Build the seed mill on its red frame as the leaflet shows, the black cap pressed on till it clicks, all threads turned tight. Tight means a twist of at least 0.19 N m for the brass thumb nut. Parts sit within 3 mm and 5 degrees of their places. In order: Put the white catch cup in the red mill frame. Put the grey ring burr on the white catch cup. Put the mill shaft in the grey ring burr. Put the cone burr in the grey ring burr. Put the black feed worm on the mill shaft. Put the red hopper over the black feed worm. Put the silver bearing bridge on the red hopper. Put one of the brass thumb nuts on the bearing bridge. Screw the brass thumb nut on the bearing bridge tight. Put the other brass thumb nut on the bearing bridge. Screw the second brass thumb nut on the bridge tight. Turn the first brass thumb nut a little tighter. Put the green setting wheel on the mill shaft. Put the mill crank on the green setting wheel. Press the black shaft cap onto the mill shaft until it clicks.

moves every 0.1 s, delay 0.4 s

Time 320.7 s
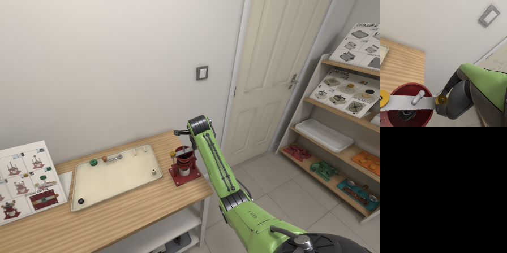C537 R507634388500600500504500600009t515530624i515563625m506544570r490540561e537623308

hold
Rm500500497r500501498
hold
hold
Rt501509497i502491497m500500502r500499502
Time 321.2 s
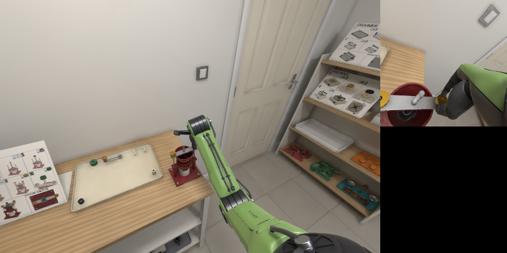C537 R507634388500600500504500600009t515530624i515563625m506544566r490541558e537623308

Rt500496500i500504500m500500503r500499503
Rt498495500i501505500m500500504r500499503
Rt493497500i506503500m500500503r500500503
Rt488502500i511498500m500500503
Rt486506500i513494500r500500502
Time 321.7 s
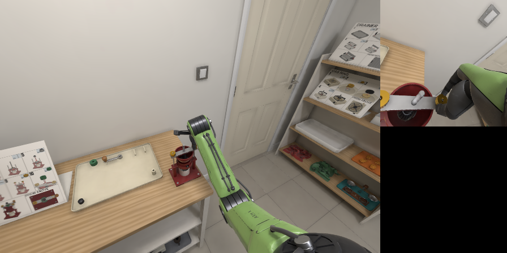C537 R507634388500600500504500600009t515530624i515564625m506544564r490541557e537623308

Rt490508500i509493500m500500502
Rt500510500i502490499r500499501
Rt509515498i494486496r500500501
Rt514517497i492483494m500500501r500500501
